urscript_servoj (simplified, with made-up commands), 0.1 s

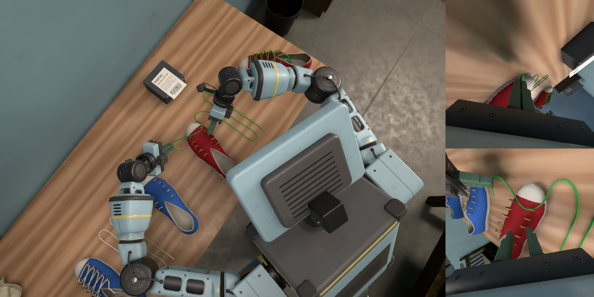R joints 120 19 -80 75 115 -76 22, 554 24 103, -22 57 -79, 47 -65 -60, 26. L joints 120 50 -88 88 119 -58 71, 604 186 68, 13 -66 -74, 64 -52 57, 1. Torso joints 311. Base. Camera 321 182 1175, 14 -13 -98, -64 -77 1
right: servoj([2.0901, 0.3261, -1.3939, 1.3163, 2.0122, -1.3292, 0.3788])
right: rq_move(194)
left: servoj([2.0859, 0.8728, -1.5398, 1.5308, 2.0763, -1.0203, 1.2408])
left: rq_move(253)
set_torso([0.311])
set_base([0.000, 0.000, 0.0000])

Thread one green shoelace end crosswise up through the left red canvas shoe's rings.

right: servoj([2.1592, 0.2848, -1.4460, 1.3653, 1.8793, -1.2737, 0.4772])
left: servoj([2.0300, 0.8420, -1.5189, 1.4812, 2.1052, -0.9966, 1.1869])
left: rq_move(255)
set_base([0.000, 0.000, 0.0002])
